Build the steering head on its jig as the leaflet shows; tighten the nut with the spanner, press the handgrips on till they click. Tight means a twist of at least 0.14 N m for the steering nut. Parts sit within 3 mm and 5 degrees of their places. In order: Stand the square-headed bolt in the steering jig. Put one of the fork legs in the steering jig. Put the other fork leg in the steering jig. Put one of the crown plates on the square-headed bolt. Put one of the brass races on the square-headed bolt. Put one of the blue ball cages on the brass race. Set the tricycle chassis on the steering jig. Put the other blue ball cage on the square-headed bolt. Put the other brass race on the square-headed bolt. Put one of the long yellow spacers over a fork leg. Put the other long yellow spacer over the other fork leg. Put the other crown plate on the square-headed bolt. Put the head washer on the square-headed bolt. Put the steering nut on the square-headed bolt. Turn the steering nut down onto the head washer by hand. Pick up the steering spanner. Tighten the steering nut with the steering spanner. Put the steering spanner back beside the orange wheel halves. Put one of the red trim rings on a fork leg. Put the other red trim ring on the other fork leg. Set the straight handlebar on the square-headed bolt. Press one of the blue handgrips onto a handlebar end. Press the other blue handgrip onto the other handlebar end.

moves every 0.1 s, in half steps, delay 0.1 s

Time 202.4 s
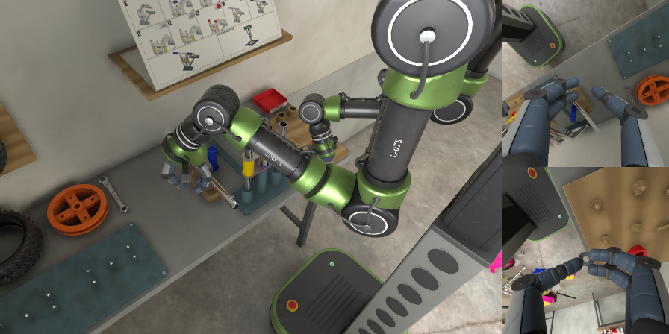C550 R566725441516597519460489591006t500488629i512513631m488510631e630642428 L470666374501600500400501493017t500518645i512483647m488484646e563641346

R437414410497524516500
R433412416495524514500
R426408424495522512500
R424406432495520510500
R419402439495518510500
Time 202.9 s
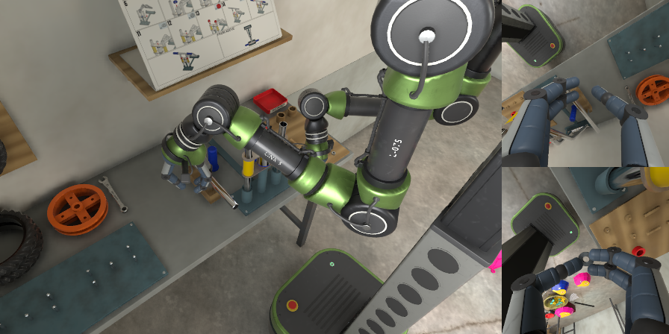C550 R553708423508598516478486596006t500488629i512513631m488510631e630642427 L470666374501600500400501493017t500518645i512483647m488484646e563641346

R417402447494518508500
R412402459492518508500
R407402473490518507500i500495498m500499500
R404408494488518507500
R403416518488520507500
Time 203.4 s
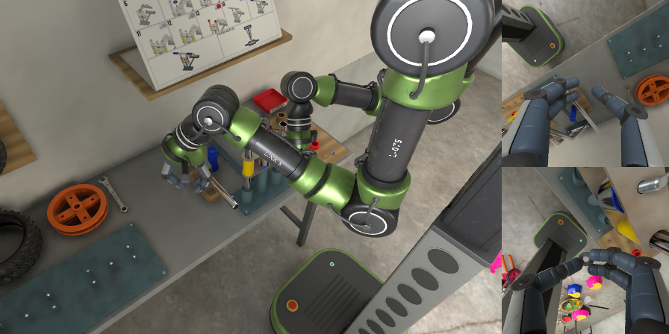C550 R535689413505599511491489599006t500488629i512513631m488510631e617641426 L470666374501600500400501493017t500518645i512483647m488484646e563641346

R415442549486518507500
R430466570486516507500
R456496566490512505500
R475512547494508504500
R493516526
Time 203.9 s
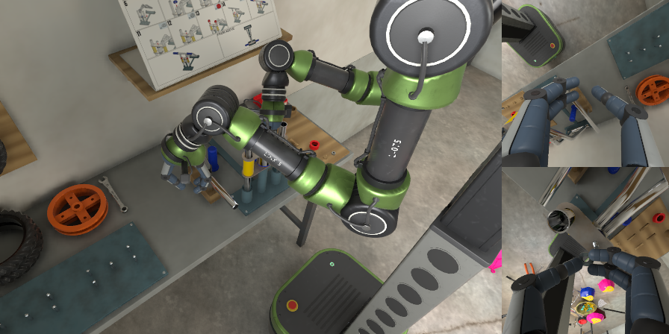C550 R518678421501600502503498600006t500488629i512513631m488510631e603637430 L470667374501600500400501493017t500518645i512483647m488484646e563641346

hold
R502502502500500502500
R502500500
hold
hold
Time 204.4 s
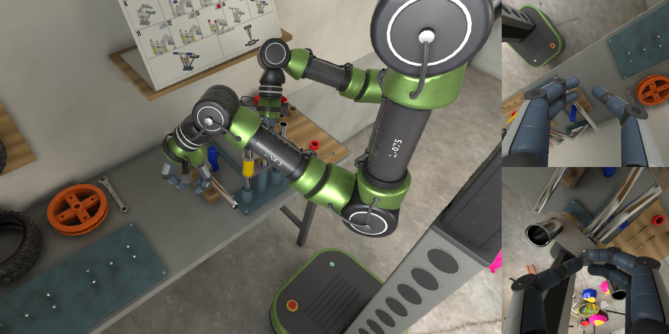C550 R516680424500600500505500600006t500488629i512513631m488510631e602637431 L470666374501600500400501493017t500518645i512483647m488484646e563641346

R504504500
R506506498
hold
R506504498
R504506500
R504512500
